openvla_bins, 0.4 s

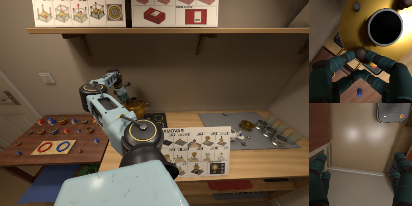R 372 494 -256, 0 81 59, -21 -57 79, 112, tips 19 -66 131, 19 66 131, -19 66 131, -19 -66 131. L -232 -16 806, 13 73 67, 67 44 -60, 13, tips 19 15 130, 19 -15 130, -19 -4 127, -19 6 127. Base. Head 78 36. Camera 1518, 0 -81 -58

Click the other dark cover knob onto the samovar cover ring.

128 127 129 128 128 128 255 128 128 128 128 128 128 128 128 128 128 128 128 128 126 127 128 128 128 0 128 129 129 128 127 129 128 127 129 128 129 129 128 128 128 128 128
